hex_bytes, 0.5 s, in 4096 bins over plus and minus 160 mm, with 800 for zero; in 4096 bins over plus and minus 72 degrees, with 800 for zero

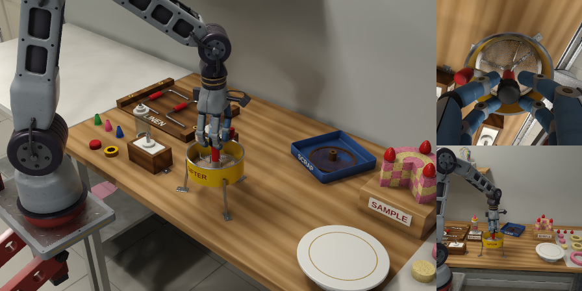R -24 677 1091, -1 100 0, -37 0 -93, 21, tips 19 -18 147, 18 19 146, -18 20 147, -18 -19 147. Camera 853, -1 54 84, 100 2 0

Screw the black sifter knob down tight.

7FC8007FE803803165D578008008008008008008007E9803800800800
